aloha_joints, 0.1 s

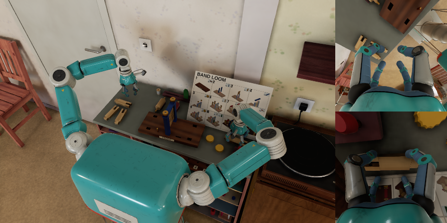R joints 96 64 -102 88 105 -67 1, 530 -319 25, 1 1 -100, 79 62 1, 79, tips 0 -46 123, 47 0 123, 0 46 123, -46 0 123. L joints 120 70 -91 99 -60 93 -46, 451 254 258, 0 0 -100, -14 -99 0, 42, tips 0 27 123, 27 0 123, 0 -28 123, -28 0 123. Torso joints 324. Base. Camera -346 -400 1125, 61 34 -72, 41 -91 -8
[2.095, 1.225, -1.589, 1.725, -1.052, 1.625, -0.804, 0.33, 0.000, 0.027, 0.123, 0.027, 0.000, 0.123, 0.000, -0.028, 0.123, -0.028, 0.000, 0.123, 1.682, 1.109, -1.787, 1.535, 1.836, -1.172, 0.009, 0.63, 0.000, -0.046, 0.123, 0.047, 0.000, 0.123, 0.000, 0.046, 0.123, -0.046, 0.000, 0.123, 0.324, 0.000, 0.000, 0.000]

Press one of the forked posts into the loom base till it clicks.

[2.096, 1.225, -1.589, 1.726, -1.051, 1.625, -0.804, 0.33, 0.000, 0.028, 0.123, 0.028, 0.000, 0.123, 0.000, -0.028, 0.123, -0.027, 0.000, 0.123, 1.701, 1.130, -1.786, 1.543, 1.847, -1.192, 0.102, 0.48, 0.000, -0.041, 0.122, 0.039, 0.000, 0.122, 0.000, 0.038, 0.122, -0.039, 0.000, 0.122, 0.324, 0.000, 0.000, 0.000]
